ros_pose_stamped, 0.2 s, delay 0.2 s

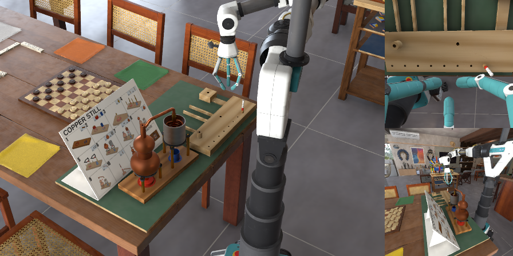R 250 -426 231, -7 7 -99, -74 -67 1, 25, tips 0 -19 200, 16 10 199, -16 10 199. Base. Camera -121 1396 1496, 22 -75 -63, -96 -28 0
pose: {position: {x: 0.2504, y: -0.4259, z: 0.2311}, orientation: {x: -0.912, y: 0.407, z: 0.049, w: 0.017}}
gripper: {position: 0.0250}
thumb: {thumb_x: 0.0000, thumb_y: -0.0186, thumb_z: 0.1996}
index: {index_x: 0.0164, index_y: 0.0096, index_z: 0.1994}
middle: {middle_x: -0.0163, middle_y: 0.0097, middle_z: 0.1993}
base: {forward: 0.0000, left: 0.0000, turn_left: 0.000}

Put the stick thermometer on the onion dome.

pose: {position: {x: 0.2024, y: -0.5030, z: 0.1622}, orientation: {x: -0.916, y: 0.401, z: 0.005, w: 0.002}}
gripper: {position: 0.0248}
thumb: {thumb_x: 0.0000, thumb_y: -0.0185, thumb_z: 0.1995}
index: {index_x: 0.0168, index_y: 0.0092, index_z: 0.1992}
middle: {middle_x: -0.0167, middle_y: 0.0096, middle_z: 0.1990}
